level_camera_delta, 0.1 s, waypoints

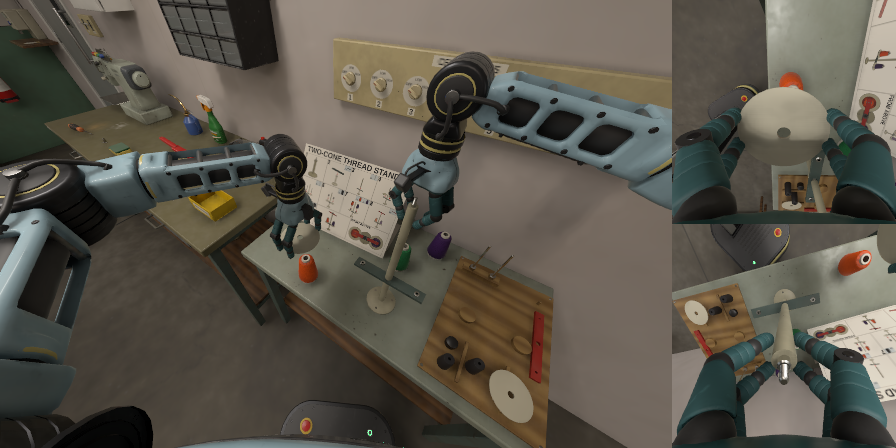R 156 311 314, 0 100 -1, -67 1 74, 19, tips 18 -18 131, 19 17 131, -19 18 131, -19 -18 131. L -92 438 362, 0 100 0, 57 0 82, 86, tips 19 51 132, 19 -51 132, -19 -52 132, -19 51 132. Base. Camera 675, 0 74 68, 100 0 0

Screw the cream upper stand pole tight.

R502500498500519500493t500503500i500499500m500497500r500504501 L500500500500500500486t499486501i502521500m502526500r502478500 B500500500
